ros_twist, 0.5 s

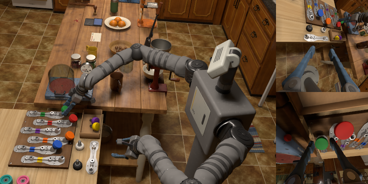R 713 -408 17, 50 -11 -86, 17 99 -2, 58. L 484 10 122, 40 -58 -70, -45 -80 40, 53. Camera 712 994 1346, -22 -73 -65, -97 21 9

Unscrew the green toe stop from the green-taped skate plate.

right_twist: {linear: {x: 0.001, y: 0.000, z: -0.003}, angular: {x: 0.08, y: -0.01, z: -0.12}}
right_gripper: {position: 0.058}
left_twist: {linear: {x: 0.000, y: 0.000, z: 0.000}, angular: {x: 0.00, y: 0.00, z: 0.00}}
left_gripper: {position: 0.053}
